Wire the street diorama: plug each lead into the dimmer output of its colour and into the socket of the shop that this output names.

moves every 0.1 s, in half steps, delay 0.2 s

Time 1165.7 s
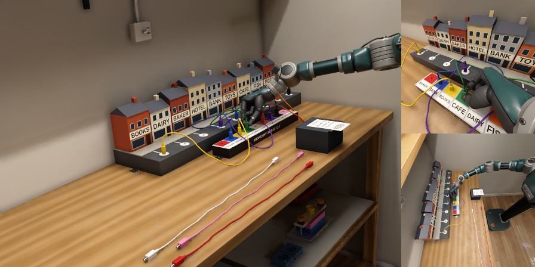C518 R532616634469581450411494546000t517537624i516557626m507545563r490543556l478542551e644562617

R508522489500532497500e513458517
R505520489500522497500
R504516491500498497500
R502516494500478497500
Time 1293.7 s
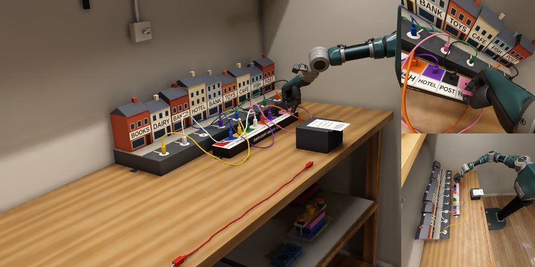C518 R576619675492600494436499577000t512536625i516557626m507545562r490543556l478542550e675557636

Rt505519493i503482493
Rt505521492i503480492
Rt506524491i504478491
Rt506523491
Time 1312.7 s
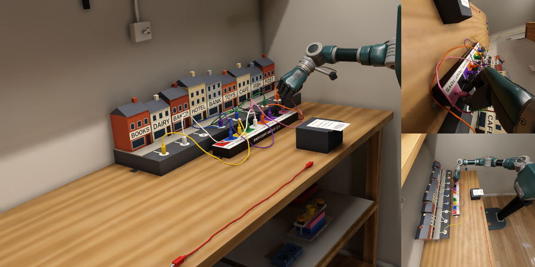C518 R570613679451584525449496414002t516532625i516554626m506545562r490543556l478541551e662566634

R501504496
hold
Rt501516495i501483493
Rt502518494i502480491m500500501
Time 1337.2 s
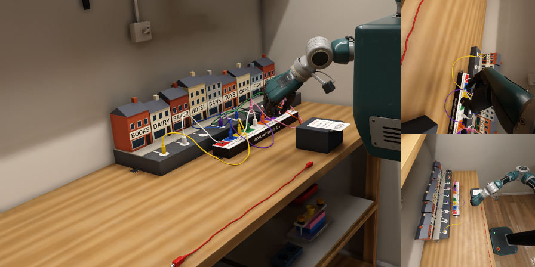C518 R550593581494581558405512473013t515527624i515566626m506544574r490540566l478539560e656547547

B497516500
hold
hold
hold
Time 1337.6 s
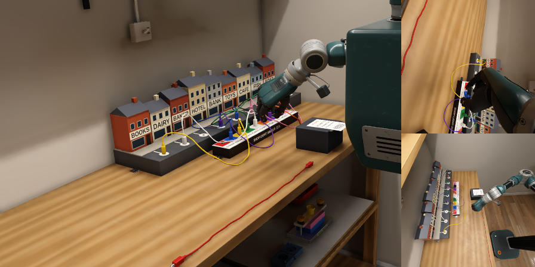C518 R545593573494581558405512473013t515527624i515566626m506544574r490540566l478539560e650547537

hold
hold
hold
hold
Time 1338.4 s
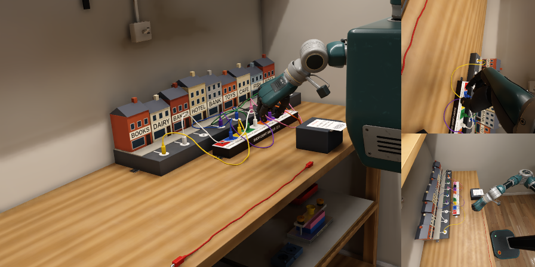C518 R545593573494581558405512473013t515527624i515566626m506544574r490540566l478539560e650547537

R500506483506526502500
R510510483506532502500
R519514477508534503500
R526520474508536503500
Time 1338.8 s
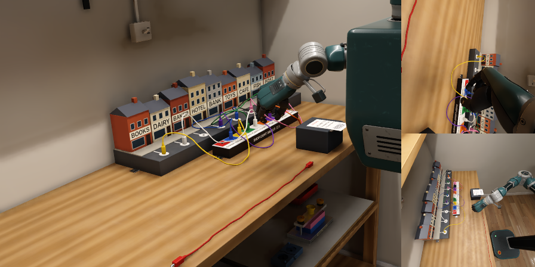C518 R545594571501580560402512486013t515527624i515566626m506544574r490540566l478539560e649549537

R531524471508538503500
R532528469508538503500
R535530469508536503500
R537530470508536503500
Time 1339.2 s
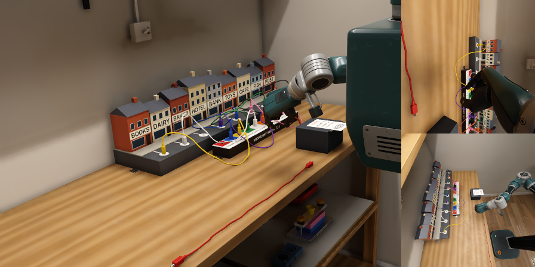C518 R551598566515577562401509513013t515527624i515566626m506544574r490540566l478539560e650552536

R538532471509538501500
R536534474507538500500
R532536476506536502500
R529534481508536503500
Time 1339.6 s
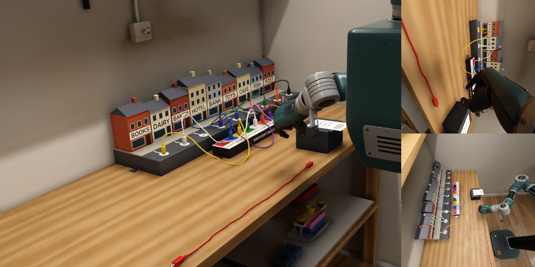C518 R560605560530574561408506539013t515527624i515566626m506544574r490540566l478539560e649559534

R525530486508536503500
R517526493507532500500
R511520498506526499500
R506514499504518501500
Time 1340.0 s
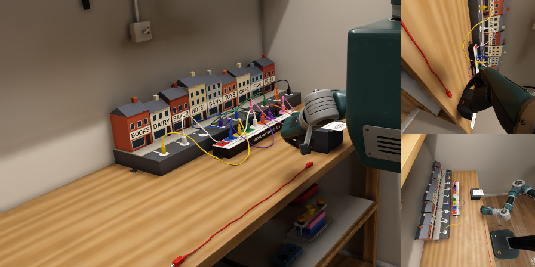C518 R566612557543572555421502561013t515527624i515566626m506544574r490540566l478539560e646569531

hold
R502502497
hold
hold
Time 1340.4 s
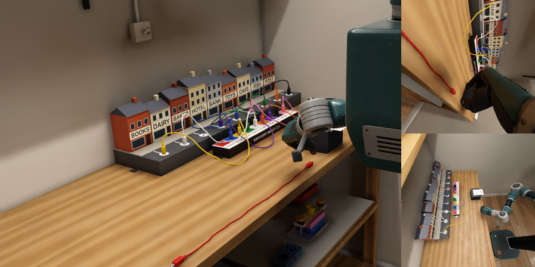C518 R567615557549571551428500569013t515527624i515566626m506544574r490540566l478539560e643575529

hold
hold
hold
R500498500
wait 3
R503516507
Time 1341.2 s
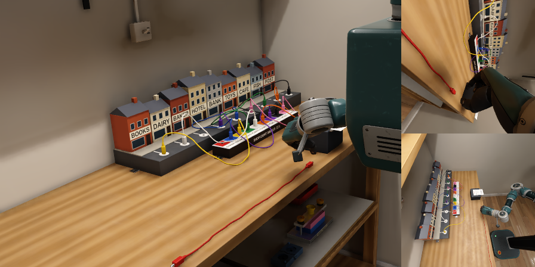C518 R568615557549571551427500569013t515527624i515566626m506544574r490540566l478539560e643575529

R505532516500498500500
R508542523
R509542521500498500500
R508534516500498500500
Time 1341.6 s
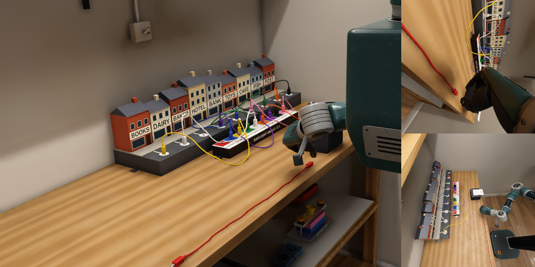C518 R568619560548571552427500568013t515527624i515566626m506544574r490540566l478539560e644575529

R507526510
R507524507
R508522506
R505512504
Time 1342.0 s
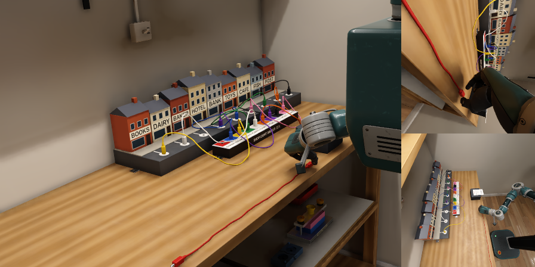C518 R570626564548570552426500568013t515527624i515566626m506544574r490540566l478539560e646575528

hold
R501502498
hold
Ri500501500
hold
Rt501504500i500497500
Rt501506500i501495500
R501500498
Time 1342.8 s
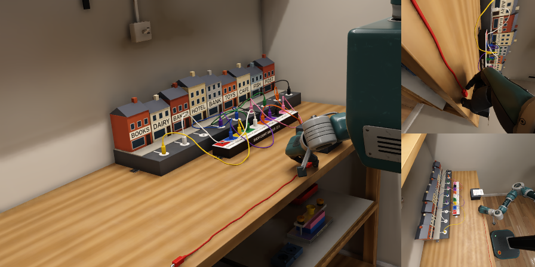C518 R571628565548571552426500568013t514527624i515565625m506544574r490540566l478539560e647575528

Rt501506500i501493500
Rt500505500
Rt500505500i501493500
Rt500505500i501492499
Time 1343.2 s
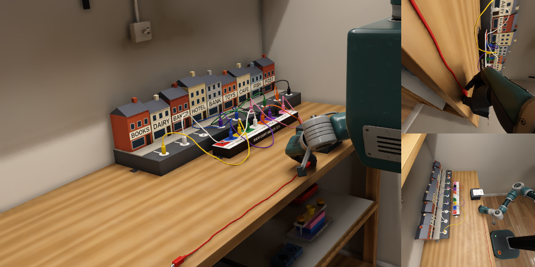C518 R571628565548571552426500568004t515534625i515562626m506544574r490540566l478539560e647575528

Rt501505498i502491497
Rt502517494i504480492m500500497r500500498l501500498
Rt504527487i506471485r500500497
Rt504530486i506468484m500500497r500500497l501500497
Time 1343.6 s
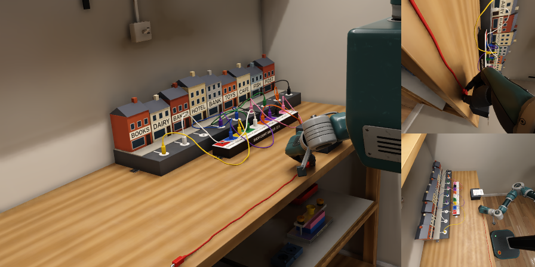C518 R571628565548570552426500568001t515536625i516559626m506544574r490540566l478539560e647575528

R502500494497500500500m500500497r500500497
R500478497498500503500m500500497r500500497l501500497
R498454499496504509500m500500497r500500497e507468515
R494432505493508517500t503522491i505475489m500500497r500500497l500500498
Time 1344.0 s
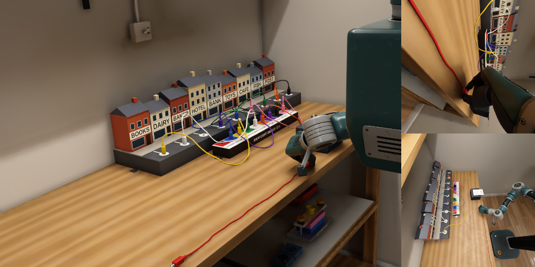C518 R571628565548571552426500568000t515537624i516558626m506544570r490540562l479539557e647574528

R487422511487512525500t502514495i503483494m500500497r500500497l500500498
R479420519483514530500i503484494m500500497l500500498
R470422525483516530500t501513495m500500497r500501498l500501498
R461426533485516531500m500500497
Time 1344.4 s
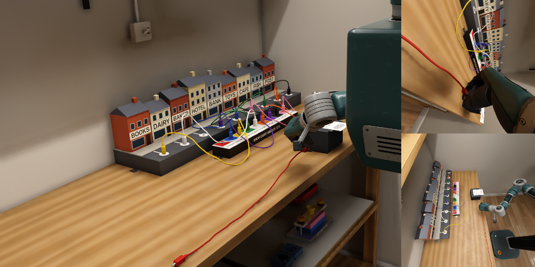C518 R569615566540581544431495572000t515537624i516558626m506544567r490540559l479539554e649567531

R455432539485516531500
R448438544485516531500t502515495m500501498r499501499l500501499
R443442548485514531500
R440448553484514533500
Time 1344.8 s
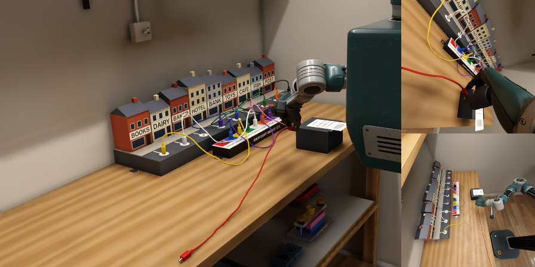C518 R560600574525592530442489581000t515536624i516558626m506544563r490541557l479540552e646565534

R436454555484516533500r500502499l500501499
R433460555487516532500
R432468557487516532500t502516495i502483494
R431474558487514532500e429514510
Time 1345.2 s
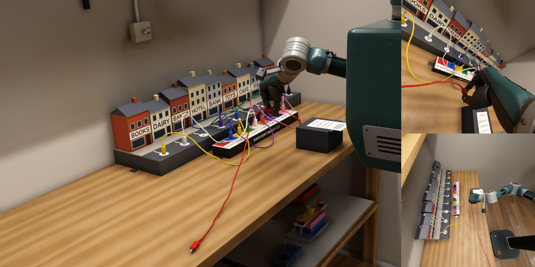C518 R546591585505598516454488588000t515536624i516558626m506545562r490542556l478542551e635570536

R431480558485514531500t503519493i503480492e427510509
R432490557485516531500t503522491i504477490e428510504
R433498555485516534500t504525489i505474488e430510501
R435506552485516534500t504528488i506471486
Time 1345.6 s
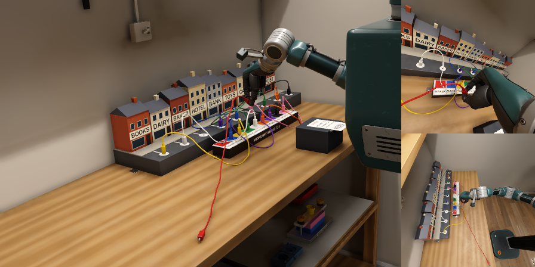C518 R531586597484599506466489593000t515537624i516558626m506545562r490543556l478542551e619573538

R439514550487516532500t505530486i505468483
R444524546487516532500i506469484
R451532541487516532500
R458544534485516531500
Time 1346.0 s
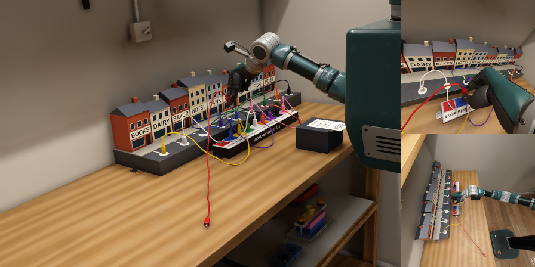C518 R516588608462593498479494598000t515537624i516557626m506545562r490543556l478542551e605575538

R464552529485516531500
R472560522487516532500
R481562513487516528500
R488552506489512522500
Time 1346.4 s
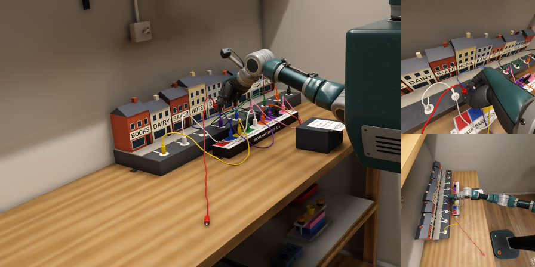C518 R506597615442581493490502600000t515537624i516557626m506545562r490543556l478542551e595578536

R493536503494508515500t504523490i505476489
R499518502499506509500t503515495i503484494r500501499
Rt501514495i503483494
R501500496500500500500
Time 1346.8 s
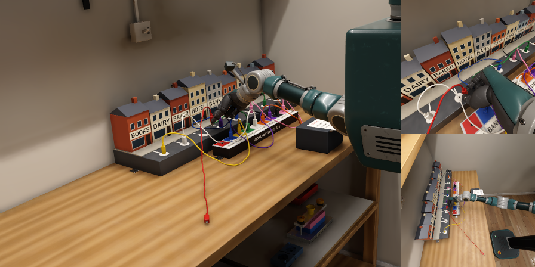C518 R503607617430571493497508600000t515537624i516558626m506545562r490543556l478542551e592582532

hold
hold
hold
hold
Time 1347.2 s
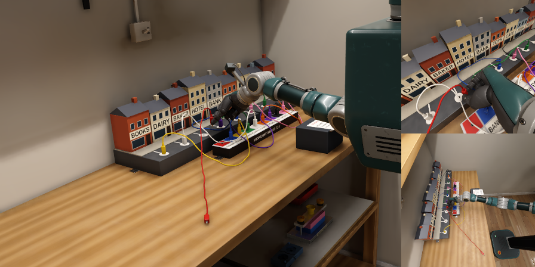C518 R503607617430571493498508600000t514537624i516558626m506545562r490544555l478542550e592583532

hold
hold
R501496496
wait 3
R496508499506500505500
R489516502511500508500
R483520500511500508500t502516495i503481493r500499500
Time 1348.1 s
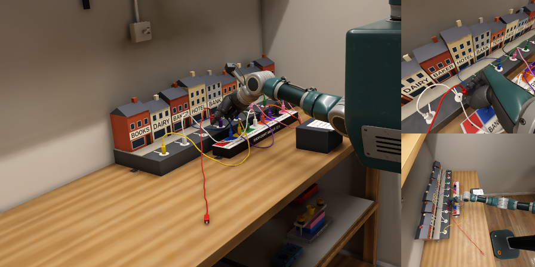C518 R503607617430571493498508600000t514537624i516558626m506545562r490544555l478542550e592583532

R478512496508500506500t502515495i503483493
R474508488505500504500
R473504486i503483494
R482506487
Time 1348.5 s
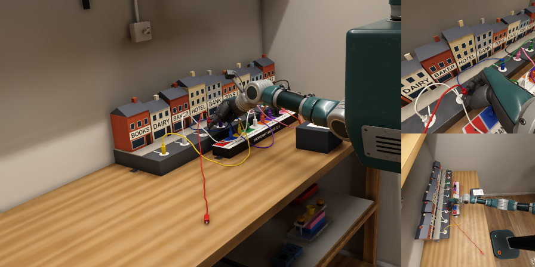C518 R500611617427568497497501600000t514536624i516557626m506545562r490543555l478542550e591585530

R491510491
R497514493
R499512494
hold
